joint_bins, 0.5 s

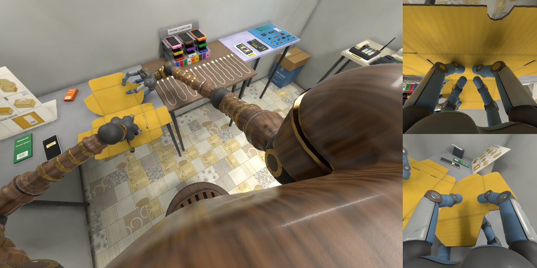R joints 17 56 -58 49 122 -65 23, 866 82 905, 5 97 -23, 94 -12 -32, 56, tips 0 -38 179, 38 0 179, 0 38 179, -38 -1 179. L joints 57 65 -107 132 21 -85 31, 641 157 848, 65 -2 -76, -52 72 -46, 26, tips 0 21 177, 25 -5 179, 0 -25 179, -25 0 179. Torso joints 270. Base. Head -26 61. Camera 94 -29 1497, 43 -22 -87, -44 -90 0

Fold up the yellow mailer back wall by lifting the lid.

142 122 119 157 124 125 155 72 128 128 128 128 128 128 128 128 128 128 129 128 129 128 126 127 128 132 126 45 128 132 129 128 130 127 128 128 128 128 128 128 128 128 128 128 128 128
